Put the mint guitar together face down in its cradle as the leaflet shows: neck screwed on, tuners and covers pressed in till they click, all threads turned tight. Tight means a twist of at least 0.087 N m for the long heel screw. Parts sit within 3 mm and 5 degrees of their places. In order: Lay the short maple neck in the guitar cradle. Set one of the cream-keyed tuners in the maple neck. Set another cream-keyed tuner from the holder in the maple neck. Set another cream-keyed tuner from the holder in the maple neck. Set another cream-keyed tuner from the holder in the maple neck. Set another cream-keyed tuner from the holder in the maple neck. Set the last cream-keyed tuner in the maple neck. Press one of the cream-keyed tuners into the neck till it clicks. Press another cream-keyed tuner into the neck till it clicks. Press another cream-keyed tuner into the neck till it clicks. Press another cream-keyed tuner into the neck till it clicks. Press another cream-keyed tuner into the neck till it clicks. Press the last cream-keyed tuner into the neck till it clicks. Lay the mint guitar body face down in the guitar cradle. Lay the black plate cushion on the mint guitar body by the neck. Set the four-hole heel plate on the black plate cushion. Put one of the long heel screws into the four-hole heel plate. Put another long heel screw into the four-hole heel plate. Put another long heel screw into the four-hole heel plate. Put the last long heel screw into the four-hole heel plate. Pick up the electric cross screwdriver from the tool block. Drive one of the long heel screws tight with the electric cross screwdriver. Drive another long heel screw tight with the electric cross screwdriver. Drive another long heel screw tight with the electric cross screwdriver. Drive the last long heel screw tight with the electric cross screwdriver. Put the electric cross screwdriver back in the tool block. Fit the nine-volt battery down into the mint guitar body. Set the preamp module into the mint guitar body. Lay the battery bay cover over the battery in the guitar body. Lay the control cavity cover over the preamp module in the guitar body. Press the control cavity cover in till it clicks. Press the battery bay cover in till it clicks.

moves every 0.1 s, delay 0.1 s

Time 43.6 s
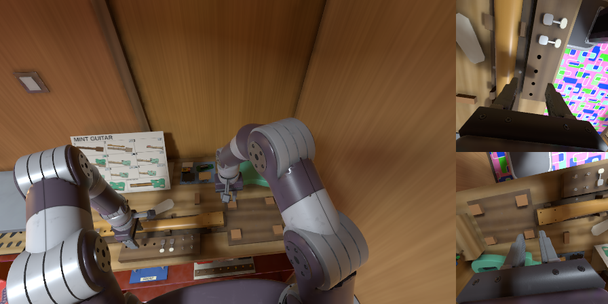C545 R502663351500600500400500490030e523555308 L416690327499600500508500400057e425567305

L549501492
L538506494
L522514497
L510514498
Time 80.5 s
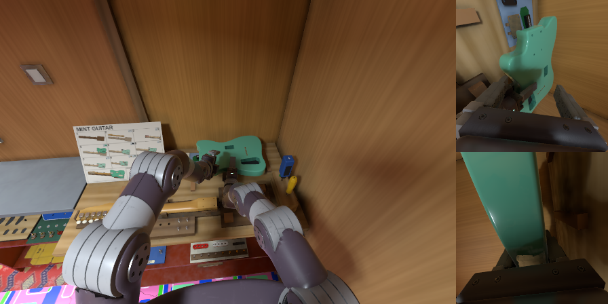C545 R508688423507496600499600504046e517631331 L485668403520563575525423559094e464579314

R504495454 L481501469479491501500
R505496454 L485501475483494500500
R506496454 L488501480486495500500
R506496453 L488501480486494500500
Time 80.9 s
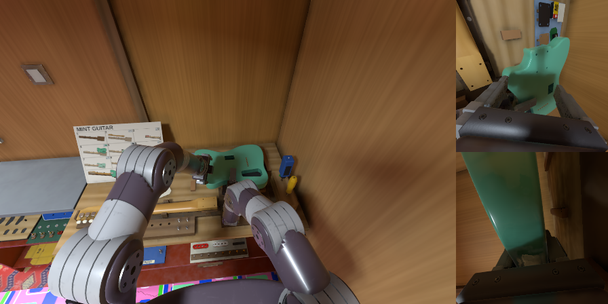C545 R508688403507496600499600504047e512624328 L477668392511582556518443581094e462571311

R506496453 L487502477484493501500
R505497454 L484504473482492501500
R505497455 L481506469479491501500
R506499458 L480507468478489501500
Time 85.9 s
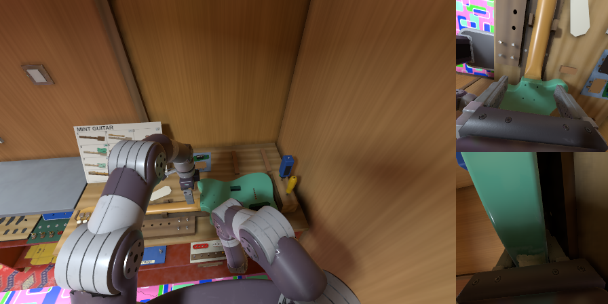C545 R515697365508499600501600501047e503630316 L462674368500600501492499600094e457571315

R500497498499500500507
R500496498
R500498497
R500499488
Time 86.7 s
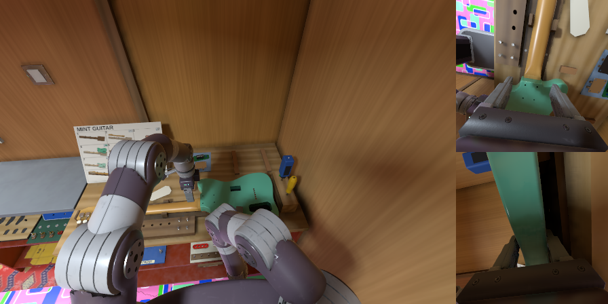C545 R514696357508500600501600500054e497630310 L462674369500600500492500600076e457571315

R499497475 L498501505501493500500
R500488485 L497501508501490499500
R500477493 L496502509501488499500
R500465499 L495502509501488499500
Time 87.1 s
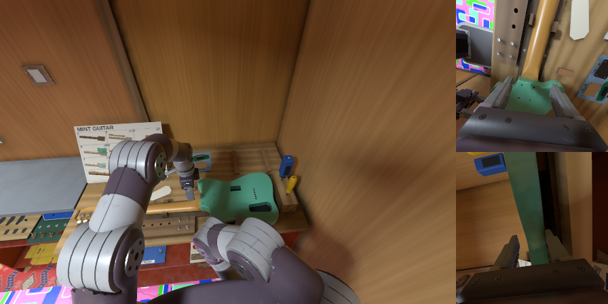C545 R513694347508500600502600500054e491629302 L461674371501600502483499598076e456572317

R501458501 L495502508501488499500
R501461507498500501500 L495502508501487499500
R502469515496500501500 L496502509501487499500
R503477527493501500500 L496502510501487499500
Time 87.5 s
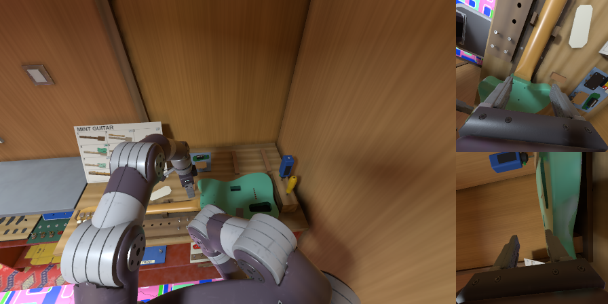C545 R513680347508501600502600499054e491613303 L459676375502600503467498594076e455575319

R504482535490500501500 L495501510501487500500
R504487529490499502500 L495502509501487500500
R505490518491499504500 L496502509502488499500
R506494508488497508500 L495501508502488499500
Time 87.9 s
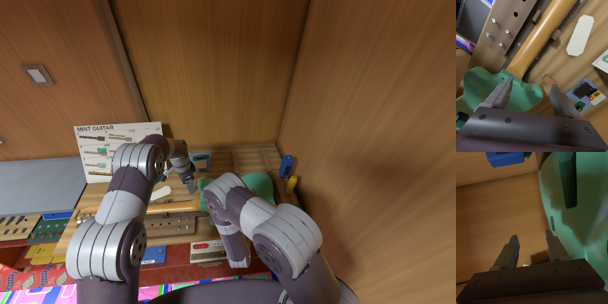C545 R514671360508516599499599484054e501595313 L456677379502600504447498585076e453578321

R507497502484495513500 L495501509501487499500
R508499498482494517500 L495502509501487499500
R508499497481493520500 L495502509501487499500
R509499497480495521500 L495503509501487499500
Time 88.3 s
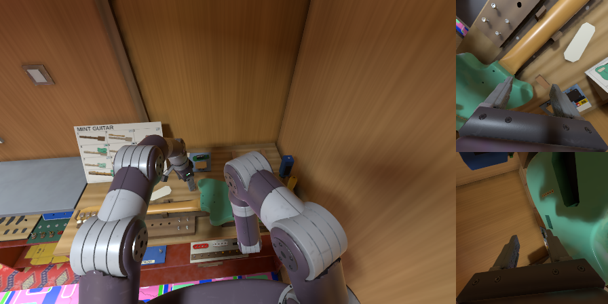C545 R517670363497537593484592463054e514581317 L454678384503600506432497573076e452581323

R510499496479500520500 L496503510501488500500
R513499496478507517500 L495503509502488500500
R515499496477513513500 L494504509502487499500
R516500496477517511500 L494504509501487499500
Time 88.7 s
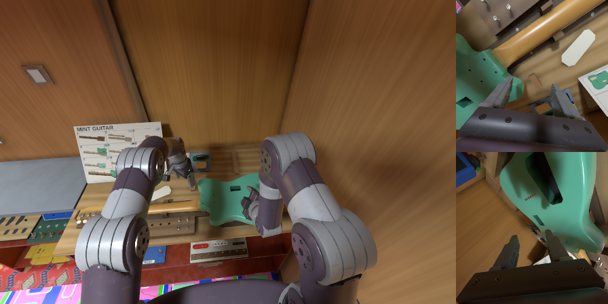C545 R521670361483560578459568439054e531567316 L452680388502600508419497559076e451585325

R516500496477519510500 L494506509501487499500
R516500496478520509500 L495506509502488499500
R515501496479519507500 L495507509502488499500
R514501495480519506500 L495508509501487499500
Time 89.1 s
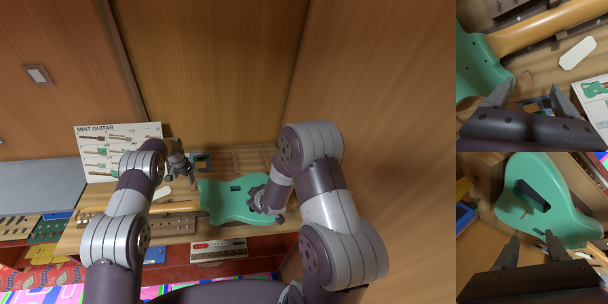C545 R528670360490581558433538436054e536556310 L449683393502599510409498542076e450589327

R512501496483518505500 L495509509501487499500
R510501496486515504500 L494511509501487499500
R508501496489512503500 L494513510501487499500
R510501496488514502500 L494515509501488500500
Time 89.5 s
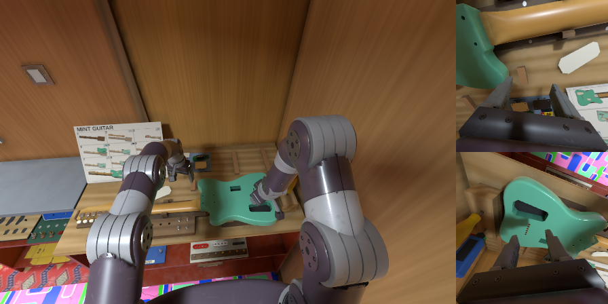C545 R533671358496592538416517449054e539553310 L447687397501599511403499523076e449596329

R513501496485518502500 L494516509502488500500
R515502495482520502500 L495516508502489499500
R515502495482521502500 L496516507501489499500
R511501495485519501500 L497513506501491500500
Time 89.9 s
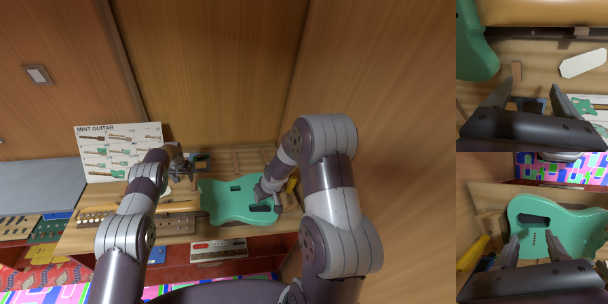C545 R538672357499598518405504470054e541554313 L445694401500599513400499505076e448605332

R508501496489514500500 L497509504501494500500
R505500496493507500500
R501500498498502500500
R500499499 L500498499501500500500
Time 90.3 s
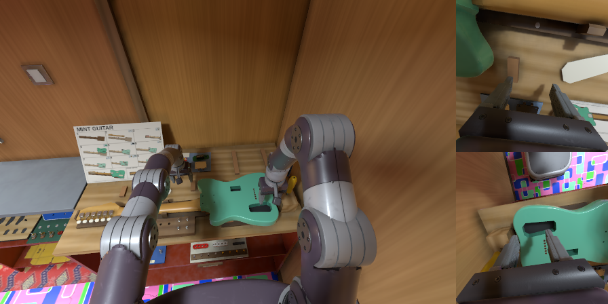C545 R542673355499600500401499490054e543557316 L443699403499599513400500495076e447612332

hold
hold
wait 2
R500500499
R500501499
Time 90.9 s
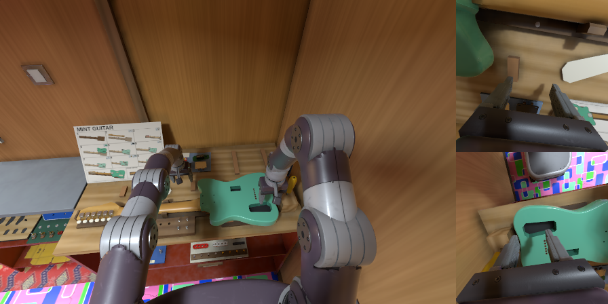C545 R542673355500600500400500490054e543557316 L443699403499599514400500495076e447612332

hold
hold
hold
B503500500
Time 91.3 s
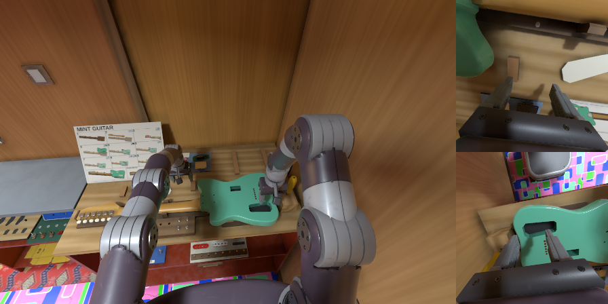C545 R542673355500600500400500490054e543557317 L443699403499599514400500495076e447612332

B513500500
L500500499 B527500500
L500502502 B540500500
B548500500
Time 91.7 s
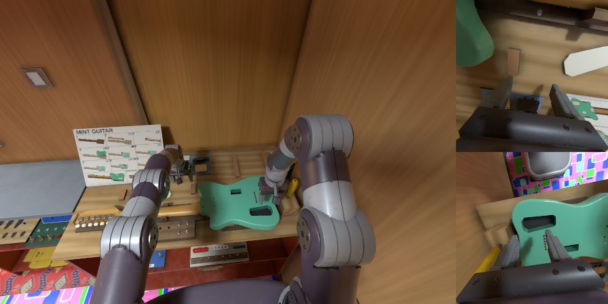C544 R542673357500600501400500490054e543558317 L443698405499599515400500495076e447612333

B550501500
B546501500
B537500500
B525500500
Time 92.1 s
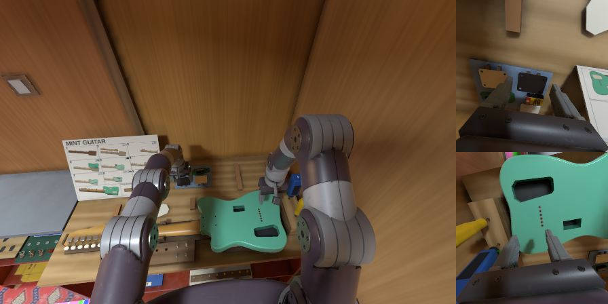C545 R542674354500600500400500490054e544557313 L444700402499599514400500495076e448612328

B512500500
hold
hold
hold
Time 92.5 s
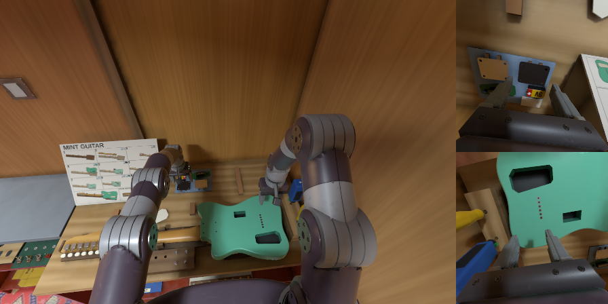C545 R542673354500600500400500490054e543557315 L444699402499599514400500495076e447611331

hold
hold
hold
hold
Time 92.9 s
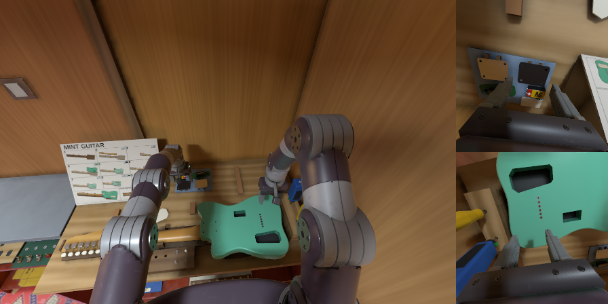C545 R542673355500600500400500490054e543557316 L444699403499599514400500495076e447612332

hold
R500499499 L500506497
L500515497
L500518498
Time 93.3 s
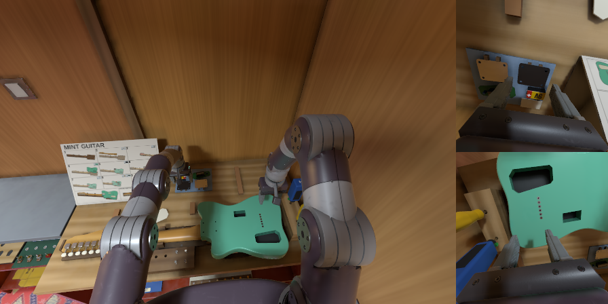C545 R542673355500600500400500490054e543557317 L443701403499599514400500495076e447612332

L500516498
L500509498
L500502499
L500499499
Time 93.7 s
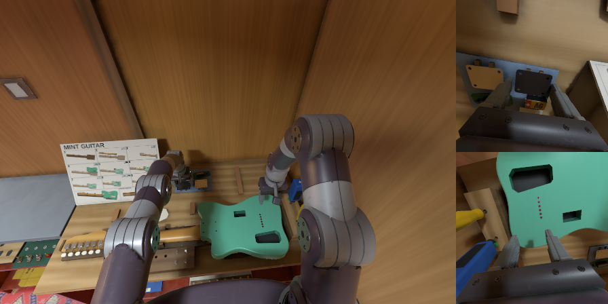C545 R542673355500600500400500490054e543557316 L444707403499599514400500495076e447618332

hold
L500499498500500500486
hold
hold
hold
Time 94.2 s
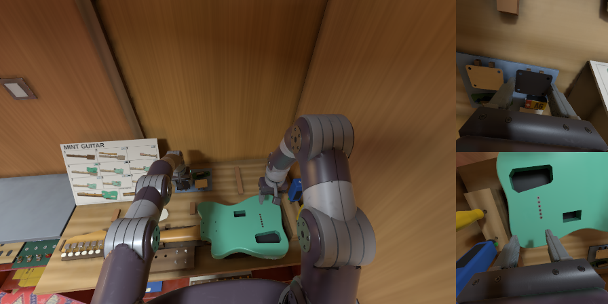C545 R542673355500600500400500490054e543557317 L444707403499599514400500495066e447619332

hold
L500499499500500500495
L500496499
L501484496
L504470492
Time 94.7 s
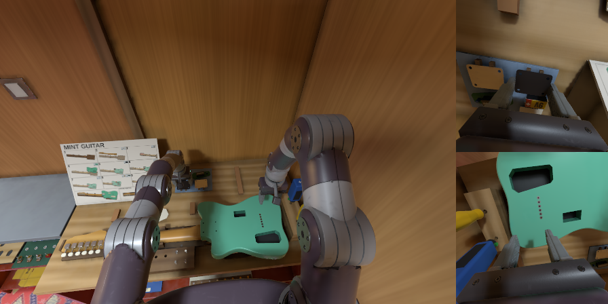C545 R542673355500600500400500490054e543557316 L444706402499599514400500495066e447618332

L510459484
L515456475
L521461466499499500500
L526470459
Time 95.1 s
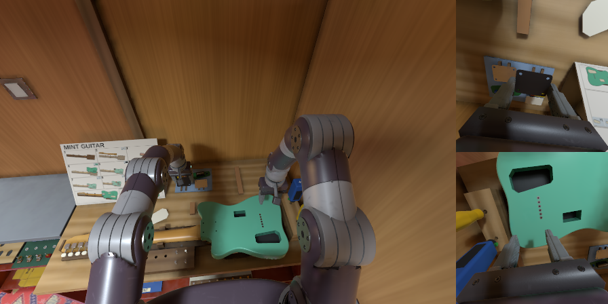C545 R542673355500600500400500490054e543557317 L448690395499599515400500495066e449597329

L529483455499499500500
L530494453
L531499452499499499500
L531499452
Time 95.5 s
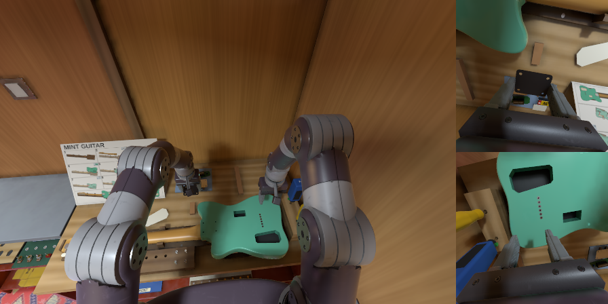C545 R542673356500600500400500490054e543557317 L461684377499599515400500494066e456579319

L531500452499499500500
L530502453499499500500
L528505456499499499500
L524508462
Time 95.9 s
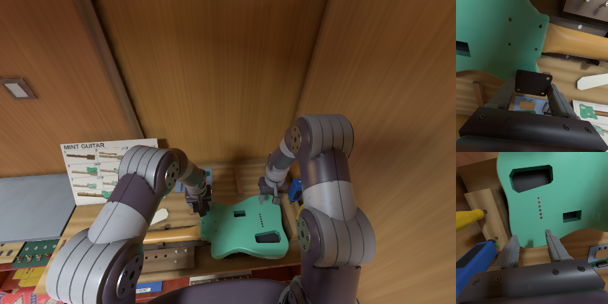C545 R542673356500600500400500490054e543558317 L474684357499599515400500492066e464571310

L517510472
L510511483
L505508491499499500500
hold
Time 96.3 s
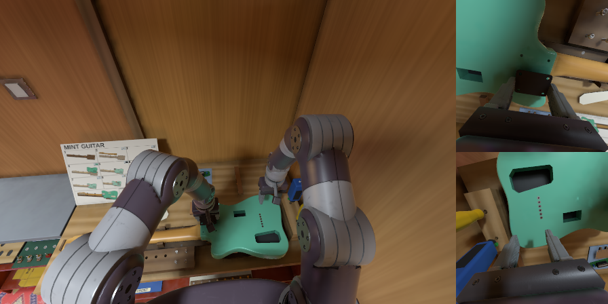C545 R542673356500600500400500490054e543558317 L480689347499599514400500492066e469570306

hold
hold
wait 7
L501502490500501500500
L502504481
